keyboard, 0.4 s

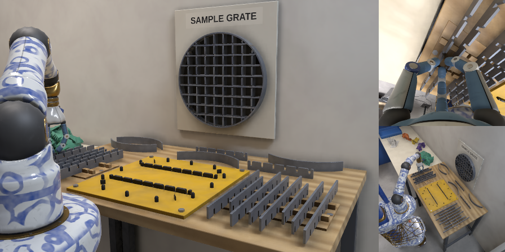R -473 301 1250, 0 100 0, 86 0 -52, 13, tips 0 -14 147, 13 8 147, -13 7 147. Base. Camera 354, 0 18 98, 100 2 0

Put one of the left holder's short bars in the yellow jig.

> a1 f21 x13 thumb 0 0 -1 index -6 -3 -1 middle 0 0 -1
